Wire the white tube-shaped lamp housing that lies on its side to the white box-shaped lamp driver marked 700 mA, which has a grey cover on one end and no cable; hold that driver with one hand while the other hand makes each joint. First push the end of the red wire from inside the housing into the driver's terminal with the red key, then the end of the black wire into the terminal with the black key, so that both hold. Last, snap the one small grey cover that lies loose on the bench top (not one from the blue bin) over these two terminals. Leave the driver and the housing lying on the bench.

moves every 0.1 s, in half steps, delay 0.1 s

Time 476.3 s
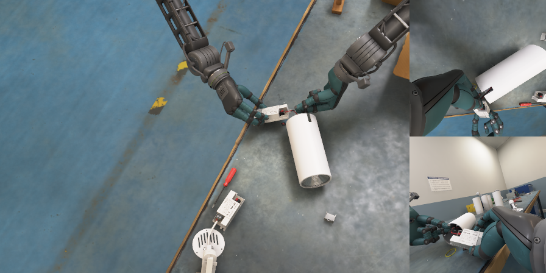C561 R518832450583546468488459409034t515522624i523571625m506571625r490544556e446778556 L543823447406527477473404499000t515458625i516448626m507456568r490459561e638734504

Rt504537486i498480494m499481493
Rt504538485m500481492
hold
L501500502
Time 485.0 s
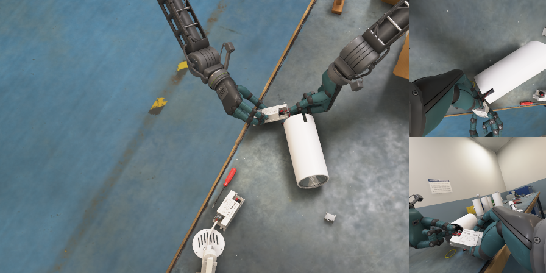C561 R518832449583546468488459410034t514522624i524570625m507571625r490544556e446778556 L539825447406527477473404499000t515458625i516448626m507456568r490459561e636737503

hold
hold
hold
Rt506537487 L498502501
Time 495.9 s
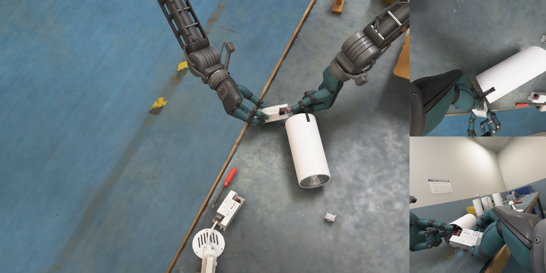C561 R518832449583546468488459410034t516521624i524570625m507570625r490544556e446778556 L541824447407523470476403500000t515458625i517448626m507456568r490459561e638736505

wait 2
L498502501
L496502501
L496502501
L496500501
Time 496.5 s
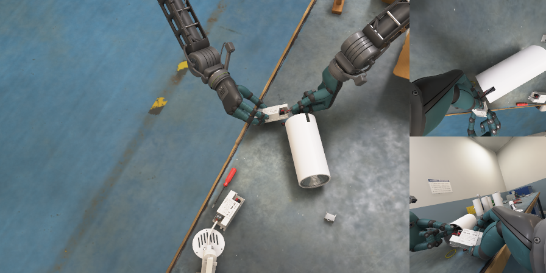C561 R518832449583546468488459410034t516521624i524570625m507570625r490544556e446778556 L540824448407523470476403501000t515458625i517448626m507456568r490459561e638737505

L496502499
L494502500
hold
hold
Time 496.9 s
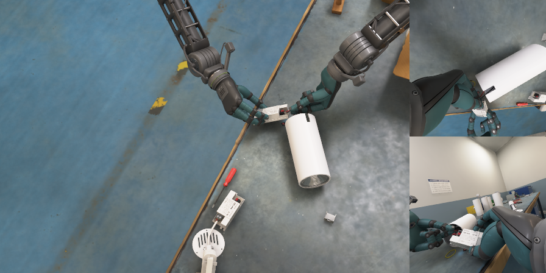C561 R518832449583546468488459410034t516521624i524570625m507570625r490544556e446778556 L539825448407523470476403500000t515458625i517448626m507456568r490459561e637737504

hold
hold
hold
L503500501
L504498501
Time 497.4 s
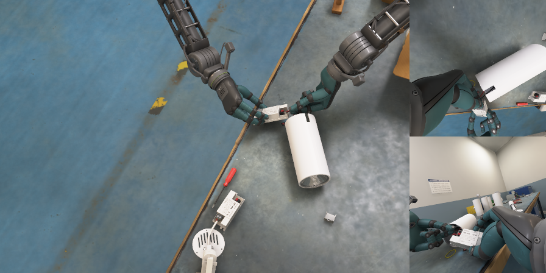C561 R518832449583546468488459410034t516521624i524570625m507570625r490544556e446778556 L539825448407523470476403501000t515458625i517448626m507456568r490459561e637737504

L506498500
L504500501
hold
L498502501
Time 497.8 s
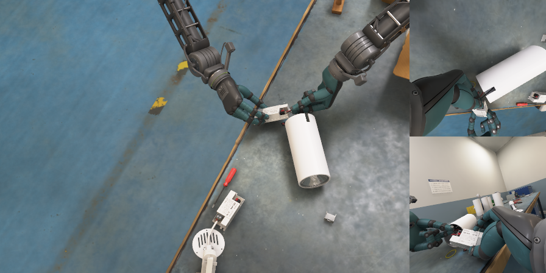C561 R518832449583546468488459410034t516521624i524570625m507570625r490544556e446778556 L540824448407523470476403501000t515458625i517448626m507456568r490459561e638737505

hold
L496502499
hold
hold
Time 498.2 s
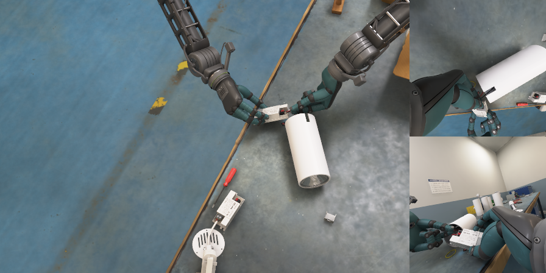C561 R518832449583546468488459410034t516521624i524570625m507570625r490544556e446778556 L540825448407523470476403500000t515458625i517448626m507456568r490459561e638737505

hold
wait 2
L504498501
L509496501
hold
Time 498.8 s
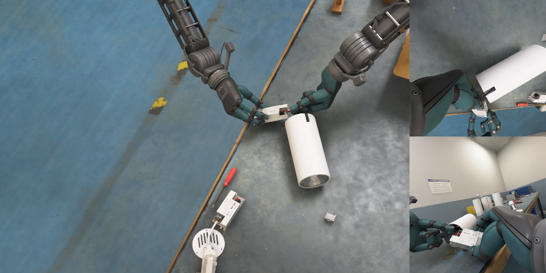C561 R518832449583546468488459410034t516521624i524570625m507570625r490544556e446778556 L540824448407523470476403501000t515458625i517448626m507456568r490459561e638736505

Rt505538486
hold
hold
hold
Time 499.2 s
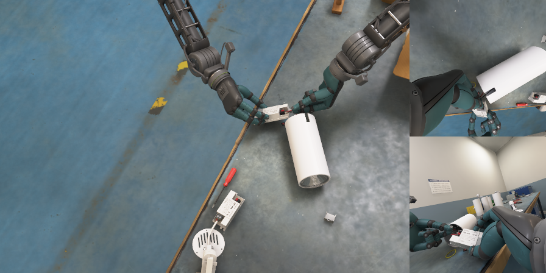C561 R518832449583546468488459410034t516521624i524570625m507570625r490544556e446778556 L541824448407523470476403500000t515458625i517448626m507456568r490459561e638736505

hold
L498502501
L496502501
L496502499
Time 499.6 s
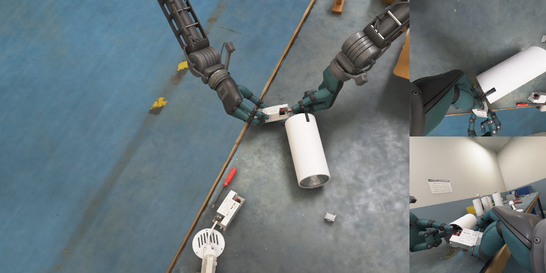C561 R518832449583546468488459410034t516521624i524570625m507570625r490544556e446778556 L541825448407523470476403501000t515458625i517448626m507456568r490459561e638736505

hold
hold
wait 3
L498500501
L494502502
